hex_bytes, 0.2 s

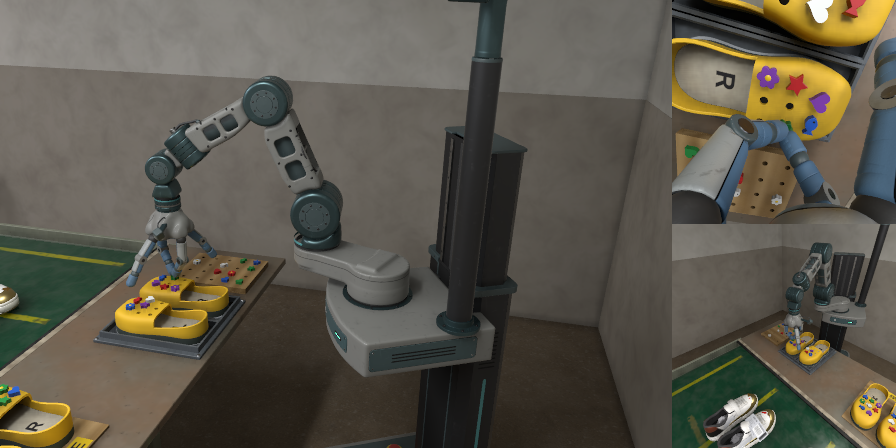R -385 649 1295, -1 100 0, -72 0 70, 0, tips 0 -7 157, 111 0 148, 0 7 157, -113 0 147. Base. Camera 722, 1 37 93, 100 -2 0

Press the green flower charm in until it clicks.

800800800800800800FF28008008007CE80081E800800800838800828800800800
